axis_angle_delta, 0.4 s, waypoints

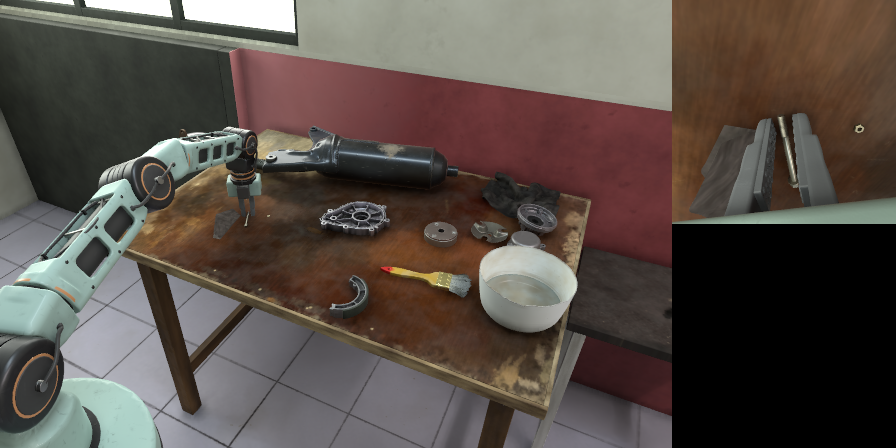R 675 -420 -8, 0 0 -100, -23 -97 0, 15. Camera -526 -316 787, 79 -24 -57, -30 -95 -1

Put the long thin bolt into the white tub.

position: 0.1 0.0 -0.2; rotation: 0.04 -0.14 -0.99 0.7; gripper: 0.0
